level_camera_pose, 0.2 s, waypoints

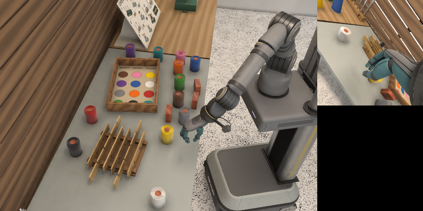R 121 931 744, 0 100 0, -100 0 -8, 12, tips 13 27 104, 18 52 106, 3 52 105. Base. Camera 1878, 0 71 70, 100 0 0
R530733436500600500400500492012t500500500i500500500m500500500 B500500500

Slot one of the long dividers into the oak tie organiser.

Ri501500499 B597542421
